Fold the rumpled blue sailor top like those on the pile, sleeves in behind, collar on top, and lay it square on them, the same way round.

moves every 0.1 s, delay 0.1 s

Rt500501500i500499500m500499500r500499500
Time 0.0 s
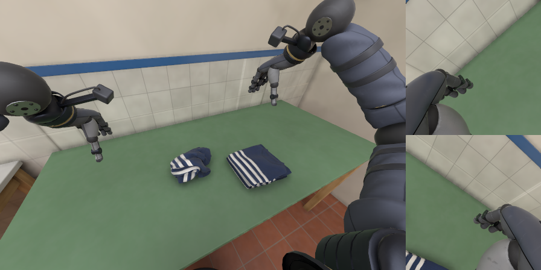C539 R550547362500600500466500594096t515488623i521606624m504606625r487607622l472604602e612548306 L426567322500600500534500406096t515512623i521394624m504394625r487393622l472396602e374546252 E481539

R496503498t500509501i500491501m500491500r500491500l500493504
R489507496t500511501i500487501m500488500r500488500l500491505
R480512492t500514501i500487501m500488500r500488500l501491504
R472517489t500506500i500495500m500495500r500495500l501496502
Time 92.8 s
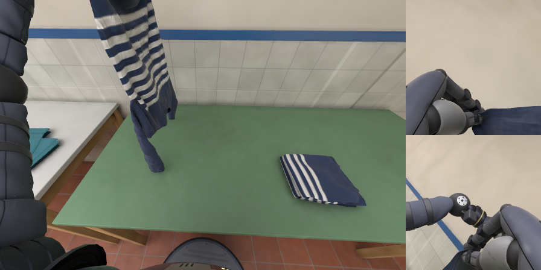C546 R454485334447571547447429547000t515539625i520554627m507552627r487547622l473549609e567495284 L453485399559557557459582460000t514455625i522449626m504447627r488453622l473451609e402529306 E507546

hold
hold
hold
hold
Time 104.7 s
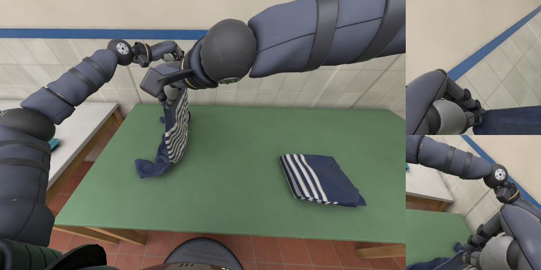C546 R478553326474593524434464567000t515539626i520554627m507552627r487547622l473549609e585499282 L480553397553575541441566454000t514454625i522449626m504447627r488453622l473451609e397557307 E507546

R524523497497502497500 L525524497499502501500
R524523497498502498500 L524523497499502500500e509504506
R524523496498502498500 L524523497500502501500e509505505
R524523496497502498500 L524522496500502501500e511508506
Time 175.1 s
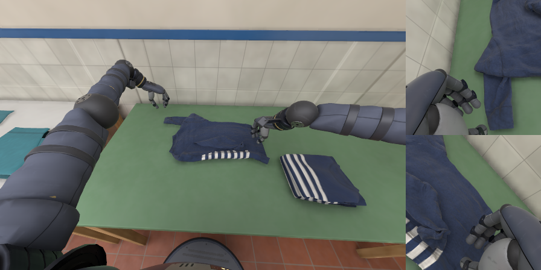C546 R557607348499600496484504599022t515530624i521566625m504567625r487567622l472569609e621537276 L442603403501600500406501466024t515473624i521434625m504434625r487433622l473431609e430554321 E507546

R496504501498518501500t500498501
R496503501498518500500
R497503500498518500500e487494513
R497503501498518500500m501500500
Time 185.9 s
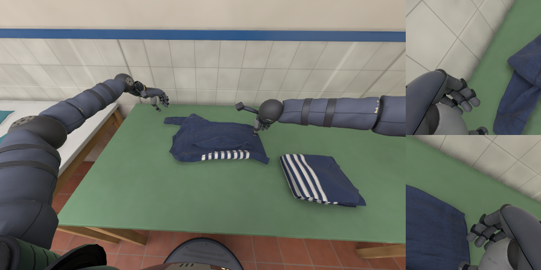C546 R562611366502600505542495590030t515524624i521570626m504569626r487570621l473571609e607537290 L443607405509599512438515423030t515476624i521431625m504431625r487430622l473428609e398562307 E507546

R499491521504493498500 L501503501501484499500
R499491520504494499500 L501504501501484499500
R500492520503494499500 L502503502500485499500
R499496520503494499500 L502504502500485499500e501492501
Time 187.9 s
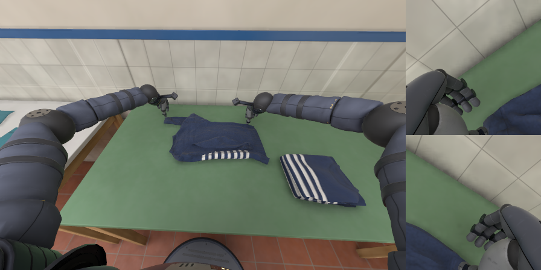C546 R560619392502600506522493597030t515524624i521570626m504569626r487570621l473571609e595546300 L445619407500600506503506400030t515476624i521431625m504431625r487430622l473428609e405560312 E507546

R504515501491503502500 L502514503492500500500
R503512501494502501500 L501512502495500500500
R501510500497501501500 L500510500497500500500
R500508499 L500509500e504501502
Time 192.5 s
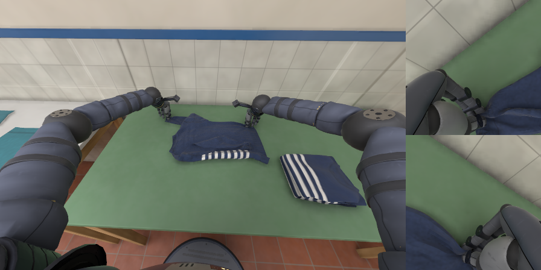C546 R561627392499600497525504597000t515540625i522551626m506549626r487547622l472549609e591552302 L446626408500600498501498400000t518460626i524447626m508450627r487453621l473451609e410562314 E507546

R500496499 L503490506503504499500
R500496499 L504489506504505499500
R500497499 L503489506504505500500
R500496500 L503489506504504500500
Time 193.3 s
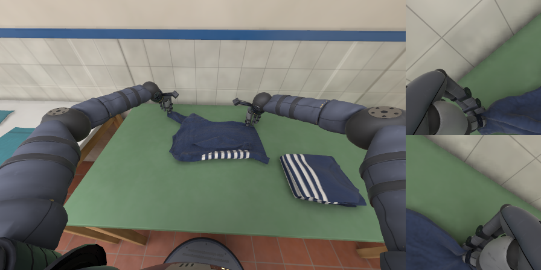C546 R561624392499600497525504597000t515540625i522551626m506549626r487547622l472549609e592550302 L449618414501600508489508401000t518460626i523447626m508450627r487453621l473451609e410561314 E507546

L500500500501500500500
hold
hold
hold
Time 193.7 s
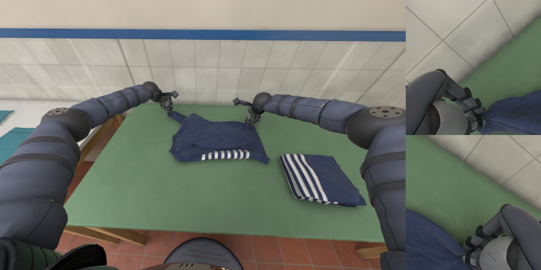C546 R561624392499600497525504597000t515540625i522551626m506549626r487547622l472549609e592550302 L449618414501600509489509401000t518460626i523447626m508450627r487453621l473451609e410561314 E507546

L501500500
L504498503502501500500
L508497507504503499500
L512495512507504498500
L515494516509505498500
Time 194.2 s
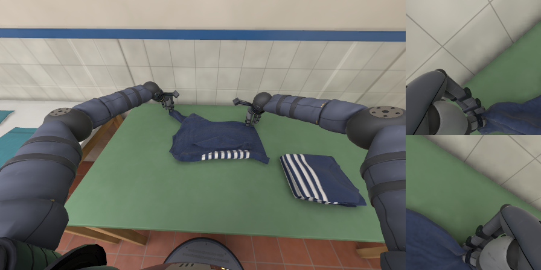C546 R561624392499600497525504597000t515540625i522551626m506549626r487547622l472549609e592550302 L452617417503599514485515402000t518460626i523447626m508450627r487453621l473451609e412562315 E507546

L517494518510506498500
L518494518510506498500
L517494517510505498500
L517493516509505498500
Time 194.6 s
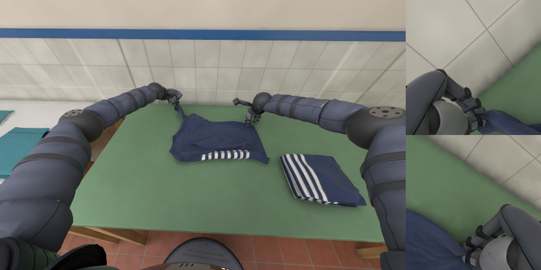C546 R561624392499600497525504597000t515540625i522551626m506549626r487547622l472549609e592550302 L460614426507596528478529407000t518460625i523447626m508450627r487453621l473451609e418564317 E507546

L518491514508506498500
L519490510507506498500e514500504
L520488506506506498500e511498504
L521486503505507498500
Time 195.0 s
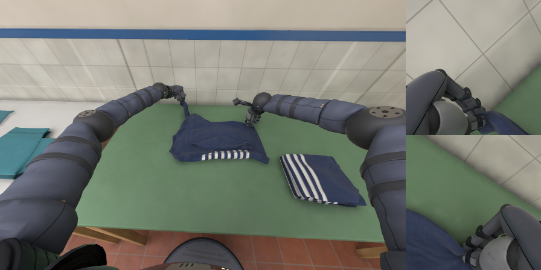C546 R561624392499600497525504597000t515540625i522551626m506549626r487547622l472549609e592550302 L468610431513592537471539413000t518460625i523447626m508450627r487453621l473451609e424565319 E507546

L521485501504507498500t501464482
L521486501503506499500
L522486502504506499500
L522485501504506498500
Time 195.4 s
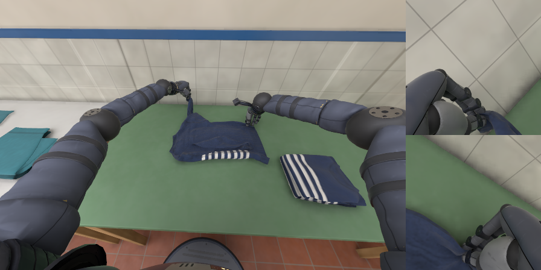C546 R561624392499600497525504597000t515540625i522551626m506549626r487547622l472549609e592550302 L478604432519589541463545419000t518460625i523447626m508450627r487453621l473451609e429565320 E507546

L521485501503507498500
L520485501503507499500
L520485498502507499500
L518484494501507499500
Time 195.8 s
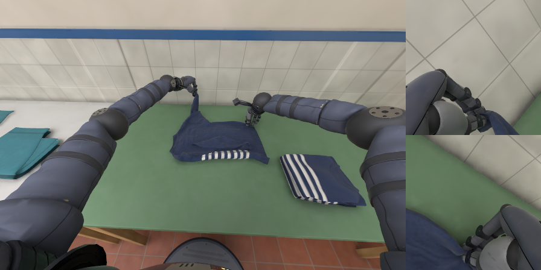C546 R561624392499600497525504597000t515540625i522551626m506549626r487547622l472549609e592550302 L487597432525587542456549425000t518460625i523447626m508450627r487453621l473451609e434565321 E507546

L515482491500507500500
L513480489499507501500
L513480488499507501500
L513480488499507501500
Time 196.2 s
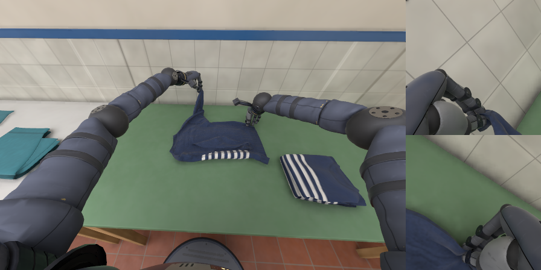C546 R561624392499600497525504597000t515540625i522551626m506549626r487547622l472549609e592550302 L494589428528588538448548429000t518460625i523447626m508450627r487453621l473451609e434562321 E507546

L513481488499508501500
L513480488499508501500e500488500
L514480487498507501500
L513480487498507501500
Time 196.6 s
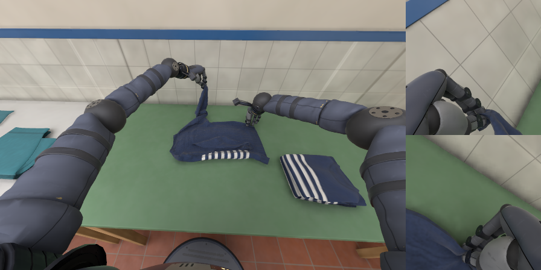C546 R561624392499600497525504597000t515540625i522551626m506549626r487547622l472549609e592550301 L499582423531589534440546434000t518460625i523447626m508450627r487453621l473451609e434559321 E507546

L513481487499508501500
L511482486499509502500
L508483483498510502500
L505484481497511503500
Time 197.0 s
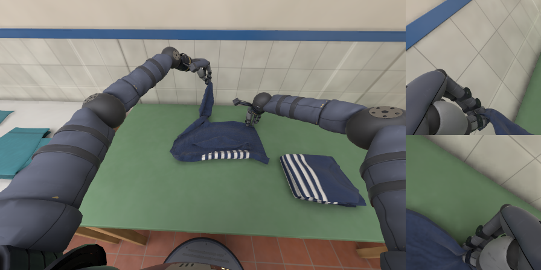C546 R561624392499600497525504597000t515540625i522551626m506549626r487547622l472549609e592550302 L505573416533591527430543443000t518460625i523447626m508450627r487453621l473451609e435554322 E507546

L502486479497513504500
L502486478498514504500
L501487478498513504500
L501486478497513505500
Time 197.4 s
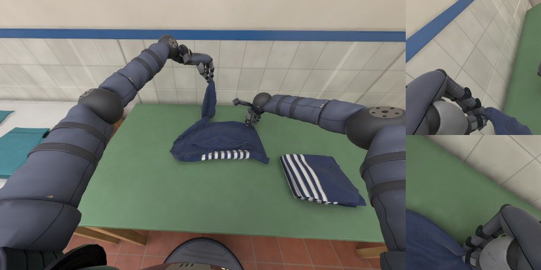C546 R561624392499600497525504597000t515540625i522551626m506549626r487547622l472549609e592550302 L506567406531593518418536456000t518460625i523447626m508450627r487453621l473451609e434550321 E507546

L501486477497514505500
L502487478497513504500
L502490482498510503500
L501493487499508503500
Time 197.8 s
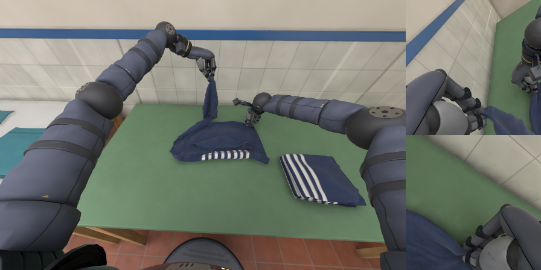C546 R561624392499600497525504597000t515540625i522551626m506549626r487547622l472549609e592550302 L506561397528596509409529471000t518460625i523447626m508450627r487453621l473451609e436546321 E507546

L500496493
hold
L500500500499500500500
hold
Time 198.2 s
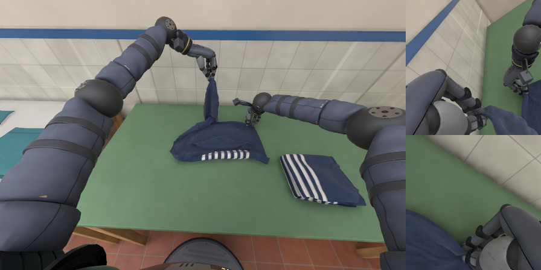C546 R561624392499600497525504597000t515540625i522551626m506549626r487547622l472549609e592550302 L506561395527596507407528474000t518460625i523447626m508450627r487453621l473451609e437545321 E507546

hold
hold
hold
hold
R500499499 L498499497500503501500
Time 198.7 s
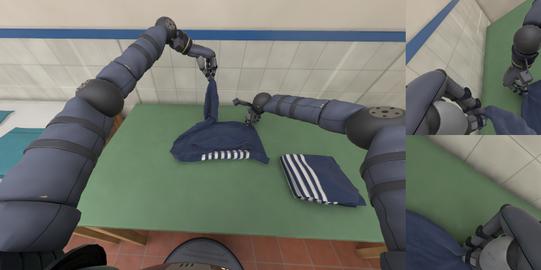C546 R561624392499600497525504597000t515540625i522551626m506549626r487547622l472549609e592550302 L506561395527596507407528474000t518460625i523447626m508450627r487453621l473451609e437545321 E507546

R500499498501500499500 L497498493500507502500
R500498498503501499500 L496497489501510503500
R499497497503501499500 L495498486501513504500
R500497496503501499500 L493498485500514504500e504490498
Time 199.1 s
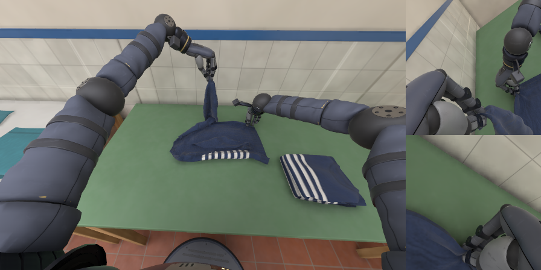C546 R561623391500600500526500597000t515540625i522551626m506549626r487547622l472549609e593549301 L504560391523597504404524488000t518460625i523447626m508450627r487453621l473451609e439544321 E507546

R500498496503501499500 L493497484500514504500e504491499
R500498496503500500500 L493497484500514504500
R499497497503500500500e502494499 L494498484500514504500
R500497497503501499500 L494497485500514504500
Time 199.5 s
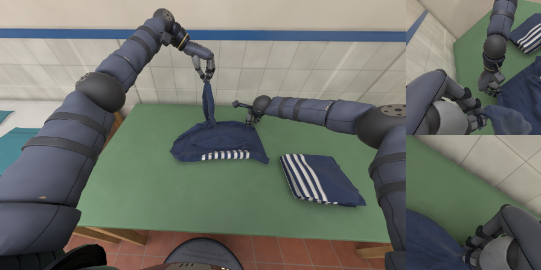C546 R561622390501600504526496596000t515540625i522551626m506549626r487547622l472549609e595547300 L501559384518598500402518509000t518460625i523447626m508450627r487453621l473451609e441541321 E507546

R499497496503501499500 L494497484500515504500
R500497496503501499500 L494497484500514504500
R500497497502501499500 L495498484500514504500
R499498496502501499500 L495499485501514504500
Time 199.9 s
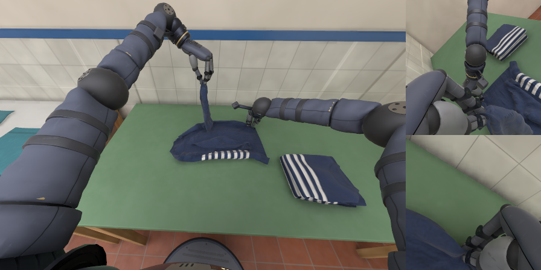C546 R561621388503600508528491596000t515540625i522551626m506549626r487547622l472549609e596545299 L499558377512599497405512530000t518460625i523447626m508450627r487453621l473451609e444538321 E507546

R500499496503501499500 L496500486501514503500
R500499496503500499500 L496501486501515503500
R500499495502500499500 L497502485501515502500
R500499495502501499500 L498503486501515502500
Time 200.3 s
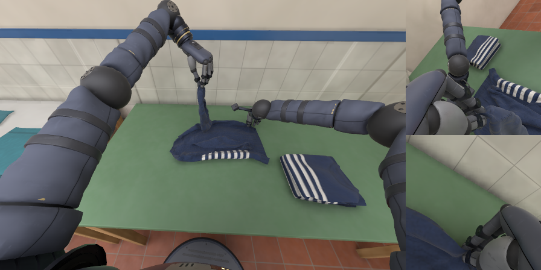C546 R561621387504599512528487595000t515540625i522551626m506549626r487547622l472549609e598544298 L497558370507600497414508550000t518460625i523447626m508450627r487453621l473451609e445538321 E507546

R500499495503501499500 L498503486501514502500
R499500495 L498503486501514502500
R499500495502501500500 L498503486501515501500
R499499495503501499500 L498502486501515501500e499498500
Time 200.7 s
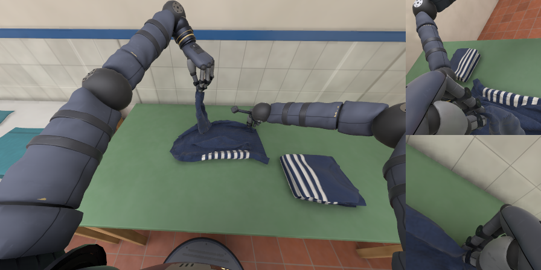C546 R561621385505599516529483594000t515540625i522551626m506549626r487547622l472549609e599544297 L496560365504600498427505568000t518460625i523447626m508450627r487453621l473451609e445539321 E507546

R500499495503500499500 L498502486501514502500e495492498
R500499495502500499500 L498502486501514502500e494489497
R500499495502501499500 L498502486501515501500e495489497
R500499495503501499500 L497503486501515501500e495488497
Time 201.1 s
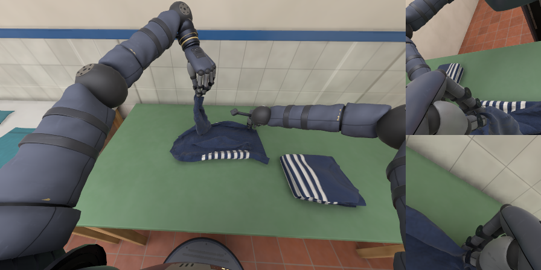C546 R561620383507598520530479593000t515540625i522551626m506549626r487547622l472549609e600544296 L495561359502600499444502583000t519460625i523447626m508450627r487453621l473451609e443536320 E507546

R499500495 L497503487501514502500e495489496
R499499496502501500500 L498502489501511501500e497490498
L499501492500508501500e498494497
R500500499 L499500496e501495499
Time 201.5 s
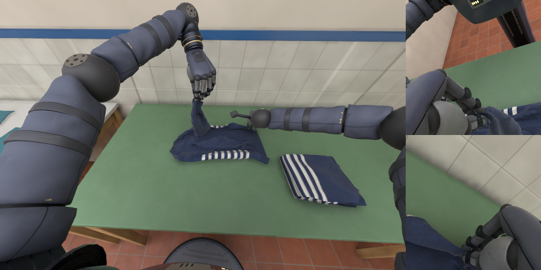C546 R560620381507597522531476592000t515540625i522551626m506549626r487547622l472549609e601544296 L494562354500600500459500591000t519460625i523447626m508450626r487453621l473451609e441531319 E507546

L500500499500501500500e500498500
hold
hold
hold
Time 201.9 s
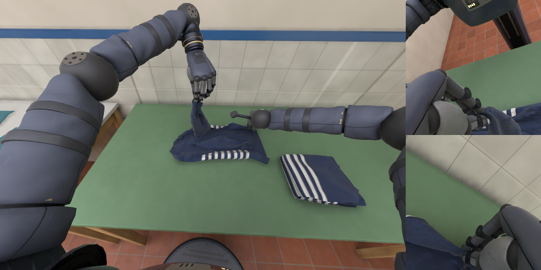C546 R560620381507597522531476592000t515540625i522551626m506549626r487547622l472549609e601544296 L494562354500600500459500591000t519460625i523447626m508450626r487453621l473451609e441531319 E507546

hold
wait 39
R500500499501500499500 L500501497
R500500498 L500503493500499500500
R500500497501500500500 L499505490500497500500
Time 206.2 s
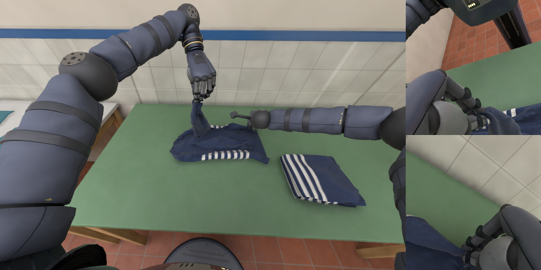C546 R560620381508597523530475592000t515540625i522551626m506549626r487547622l472549609e601544296 L494563352500600500459500591000t519460625i523447626m508450626r487453621l473451609e439531319 E507546

R501500497502501500500 L499506488500496500500
R501501497502501499500 L500506487500497500500
R501501497502500499500 L500507487500497500500
R501500497502500499500 L500507487500496499500
